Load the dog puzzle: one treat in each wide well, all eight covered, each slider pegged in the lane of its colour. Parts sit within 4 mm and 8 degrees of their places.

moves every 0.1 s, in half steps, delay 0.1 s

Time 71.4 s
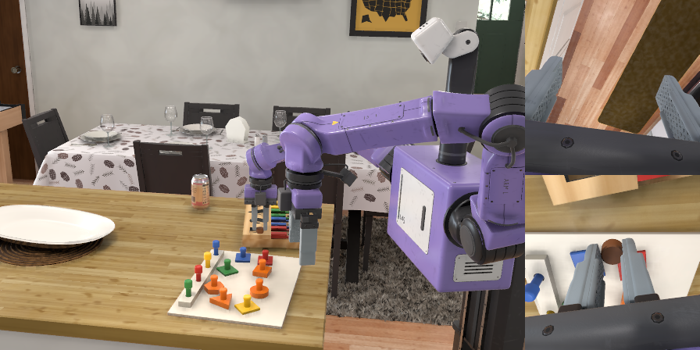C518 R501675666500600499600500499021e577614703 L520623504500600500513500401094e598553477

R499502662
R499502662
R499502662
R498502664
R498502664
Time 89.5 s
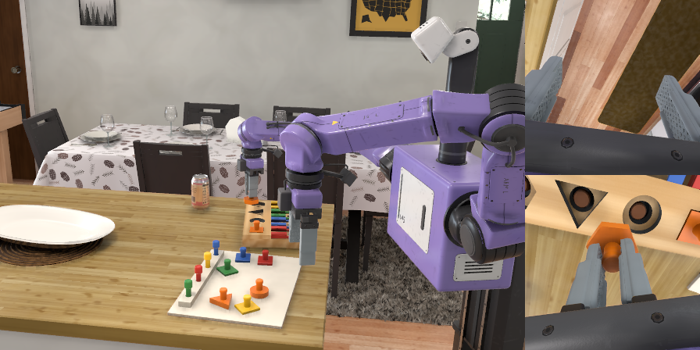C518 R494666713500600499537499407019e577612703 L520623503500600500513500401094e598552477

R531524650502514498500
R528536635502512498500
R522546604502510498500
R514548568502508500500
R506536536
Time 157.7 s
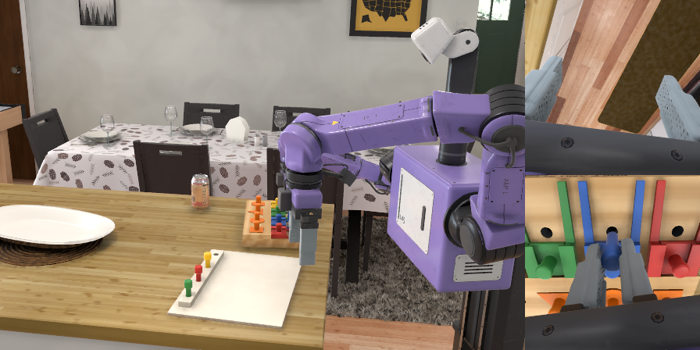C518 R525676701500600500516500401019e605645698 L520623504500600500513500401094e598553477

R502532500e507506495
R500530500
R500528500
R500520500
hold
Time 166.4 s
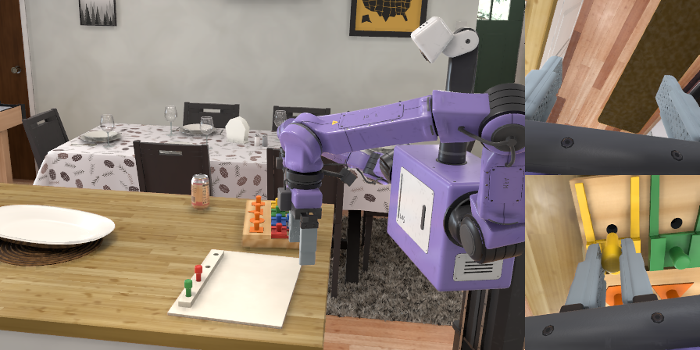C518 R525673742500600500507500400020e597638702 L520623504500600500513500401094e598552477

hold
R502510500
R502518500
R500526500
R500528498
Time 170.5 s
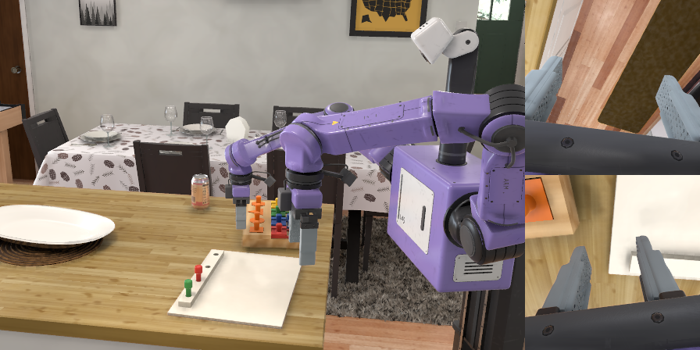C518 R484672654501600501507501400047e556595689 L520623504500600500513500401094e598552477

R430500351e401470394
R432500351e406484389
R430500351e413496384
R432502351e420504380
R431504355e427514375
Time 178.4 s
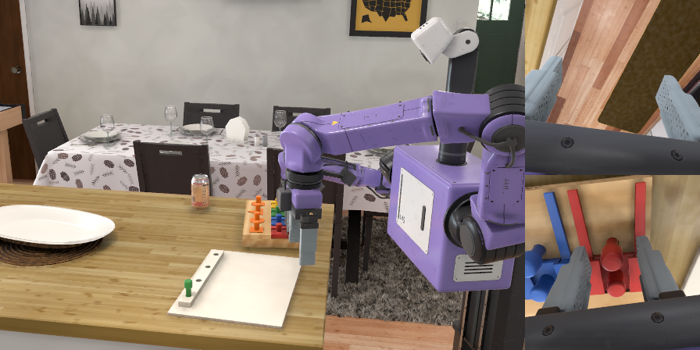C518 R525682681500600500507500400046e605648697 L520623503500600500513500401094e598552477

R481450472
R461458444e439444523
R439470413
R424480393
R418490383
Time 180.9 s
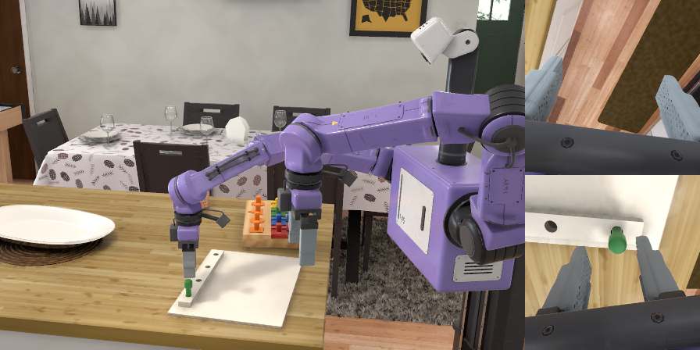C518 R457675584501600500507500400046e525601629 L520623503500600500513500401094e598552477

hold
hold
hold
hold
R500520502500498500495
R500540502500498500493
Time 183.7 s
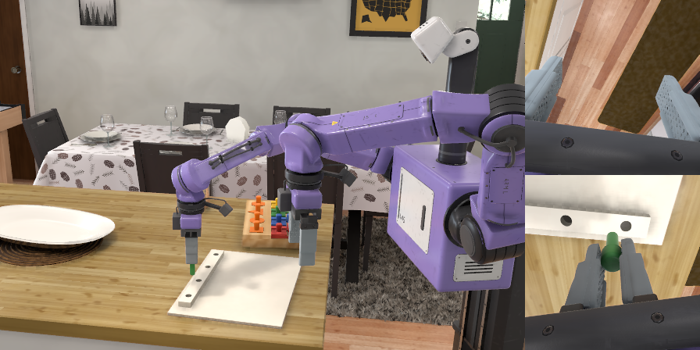C518 R459667590499600500508500400020e526596634 L520623503500600500513500401094e598552477

R568476630e550454639
R569490635e556470636
R569498635e563484634
R569500635e570492627
R571502635e575502622
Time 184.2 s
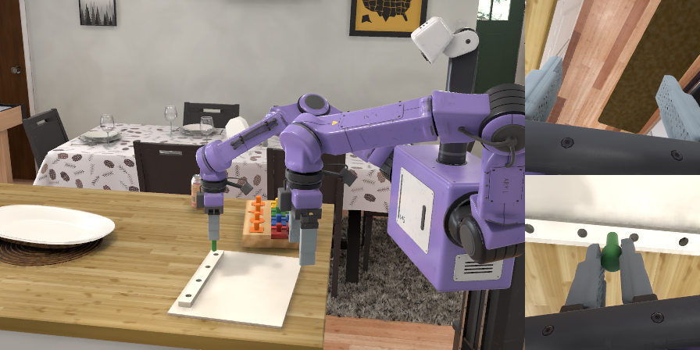C518 R472662617499600500508500400020e538586665 L520623503500600500513500401094e598552477

R570502637e582512617
R570502637e589522612
R568502637e594534607
R568502637e599546602
R568502637e603560594
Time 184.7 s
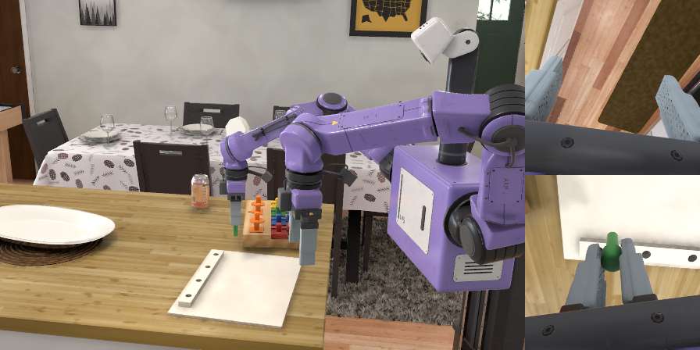C518 R484662641499600500508500400020e552588683 L520623503500600500513500401094e598552477

R569502635e606576587
R569502635e606598576
R569504635
R569504635
R569506635e594646530
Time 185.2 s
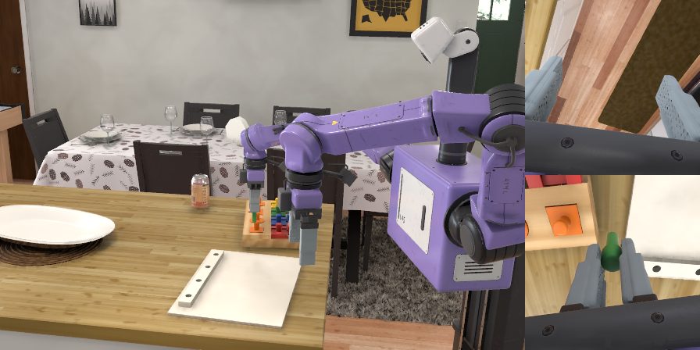C518 R499662670499600499508499400020e577610702 L520623504500600500513500401094e598552477

R569506635e585638512
R568504639e577614500
R570504641502502498500e574584495
R570504639
R572508639
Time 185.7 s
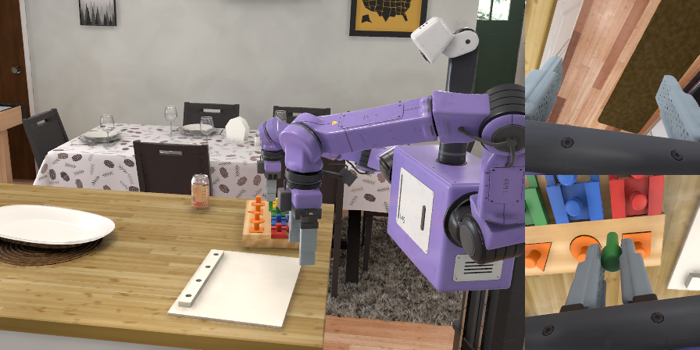C518 R510662693499600499508499400020e589630704 L520623503500600500513500401094e598552477

R570514637e557538490
R566532628e549538489
R559550612e541534487
R542560581e530528489
R527558552
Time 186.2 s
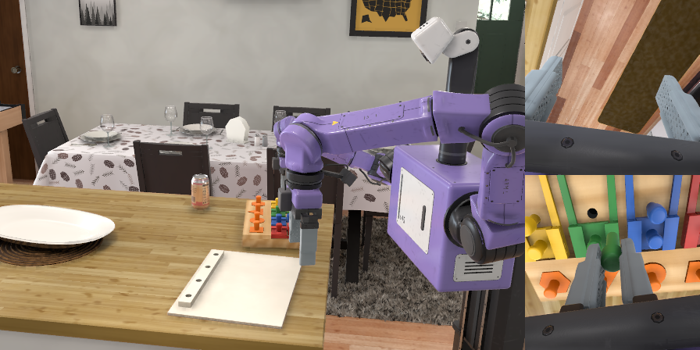C518 R522667717499600499508499400020e600639701 L520623504500600500513500401094e598552477

R514542525
R506524511
hold
hold
hold
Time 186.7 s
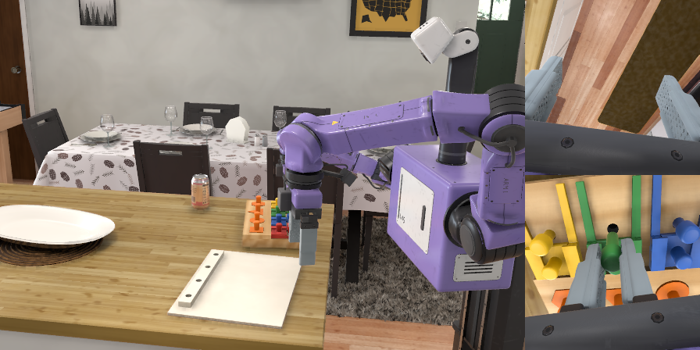C518 R525674722500600500508500400020e603642700 L520623503500600500513500401094e598552477

hold
R502508498
R502518498
R502526498
R500530498
R500532500
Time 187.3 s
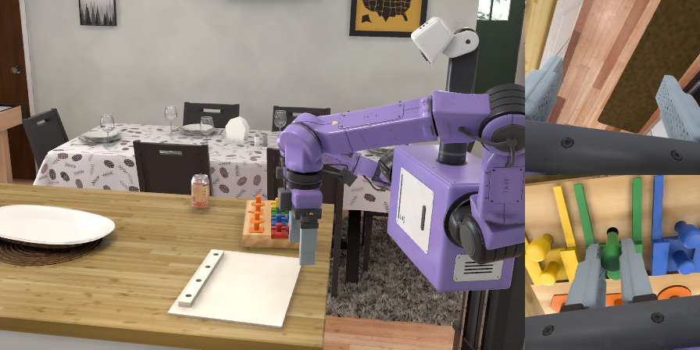C518 R525677721500600500507500400020e603643700 L520623503500600500513500401094e598552477

R500532500
R500532500
R500528500
R500520500
hold
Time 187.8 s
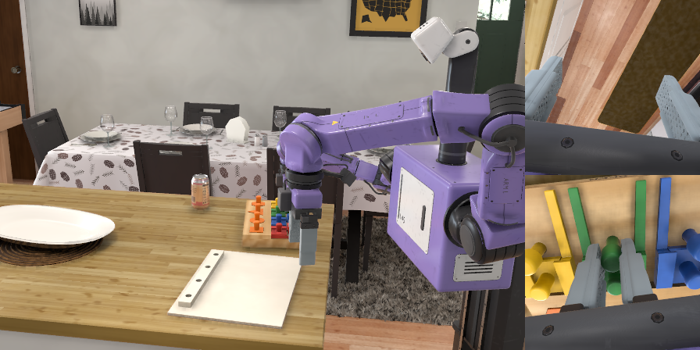C518 R525683721500600500508500400020e604646698 L520623504500600500513500401094e598552477

hold
hold
hold
R500502500500500500527
hold
hold
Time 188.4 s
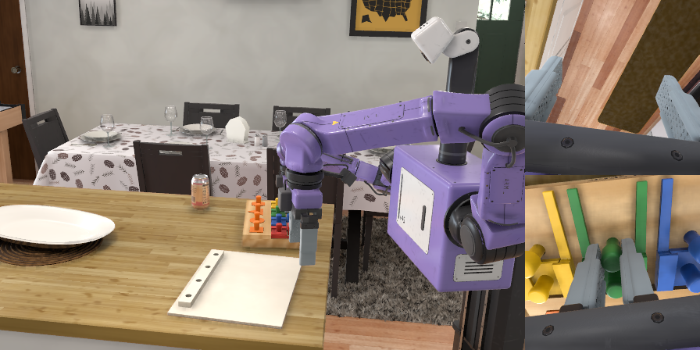C518 R525683721500600500508500400034e604646698 L520623503500600500513500401094e598552477

hold
R500492500
R500478500e495494503
R500462500e495486507
R500450498e494476511
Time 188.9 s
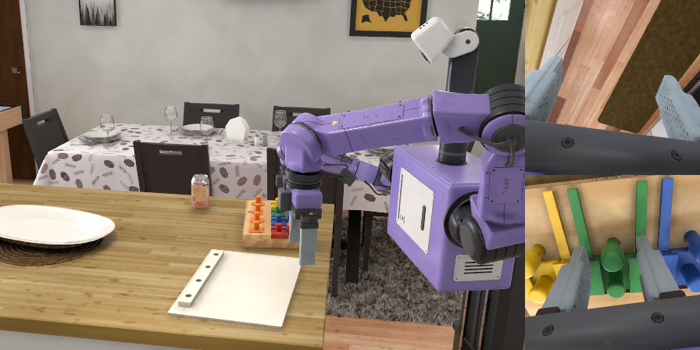C518 R525683722500600500508500400047e604646698 L520623503500600500513500401094e598552477

R513436498e502474511
R529422499
R557418500500500500540
R586422499500500498540e571456503
R608434499500500498540e596448495
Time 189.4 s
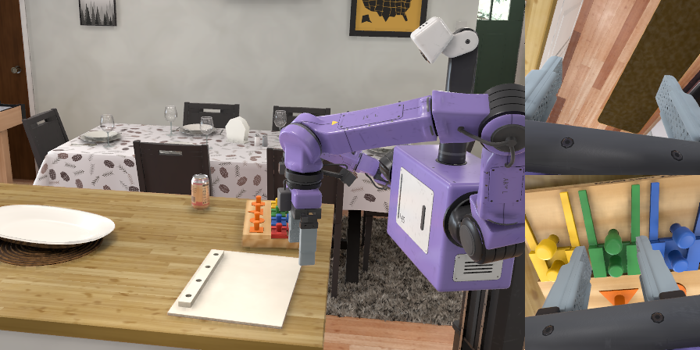C518 R530669721499600500508500400070e608640700 L520623503500600500513500401094e598552477

R618446499e608446487
R608456499e603450480
R588468498e581460480
R559478499
R533490500
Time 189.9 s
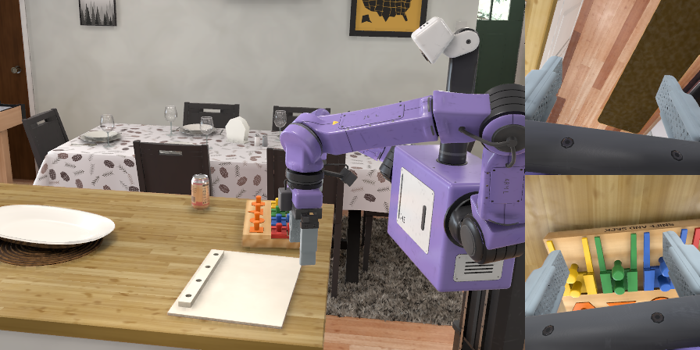C518 R550659721500600500508501400094e626632697 L520623503500600500513500401094e598552477

hold
R506500501
hold
hold
hold
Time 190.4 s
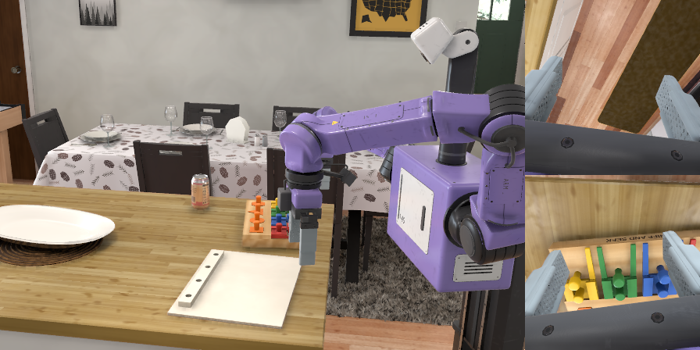C518 R552659721500600500508500400094e628631696 L520623504500600500513500401094e598552477

hold
hold
hold
hold
hold
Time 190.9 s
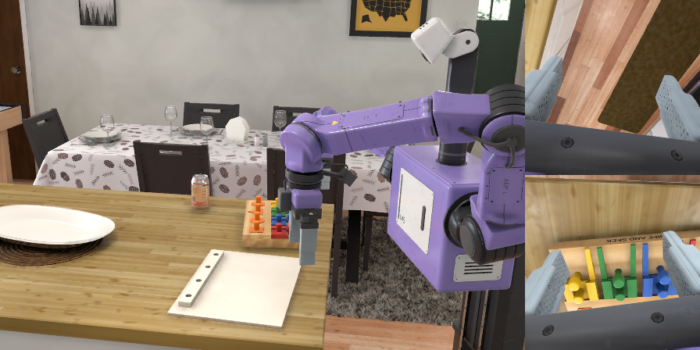C518 R553659721500600500508500400094e628631696 L520623504500600500513500401094e598552477

hold
hold
hold
hold
hold
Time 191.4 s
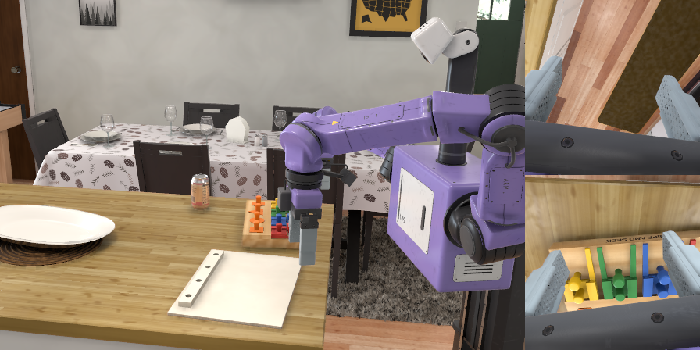C518 R553659721500600500508500400094e628631696 L520623504500600500513500401094e598553477

done
